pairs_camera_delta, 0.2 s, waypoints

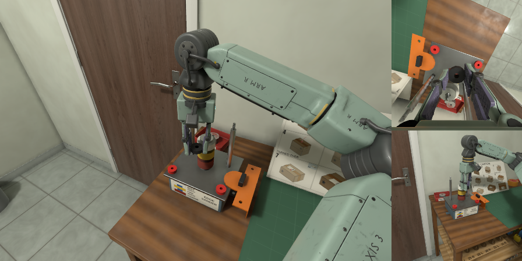R 3 42 507, 0 81 58, -99 -8 12, 33. Base. Head 22 35. Camera 545, 0 -82 -58

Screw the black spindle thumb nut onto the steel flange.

position x=+15 y=-47 z=-1 rotation rx=-0.5 ry=-15.5 rz=-11.0 grip=-3 | base forward=+0 left=+0 turn_left=+0.0 | head pan=-0.1 tilt=+0.0
